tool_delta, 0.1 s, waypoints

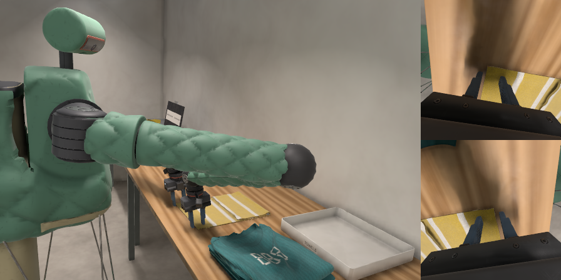R -24 622 1171, 11 99 5, -89 12 -44, 37. L -117 622 1364, 11 99 5, 89 -12 43, 37. Base. Camera 644, 1 23 97, 100 -5 0

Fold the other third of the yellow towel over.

R500500504 L500500503 B500500500
